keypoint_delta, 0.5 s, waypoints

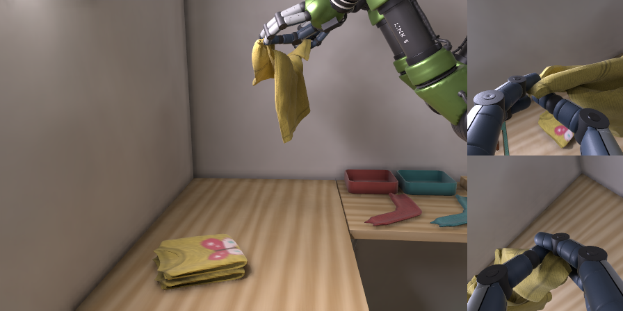R 186 -33 1221, -67 69 26, 63 36 69, 0, tips 0 -1 144, 12 -2 145, -12 7 147. L 82 -34 891, -84 43 32, 50 41 77, 0, tips 0 -5 142, 12 -13 151, -12 -22 144. Base. Camera 467, -1 23 97, 100 3 0

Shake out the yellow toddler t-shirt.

R513597497498499497504503503t500526482i500480487m500475487 L512598497502501503497497496t500489493i500528487m500502500 B500500500
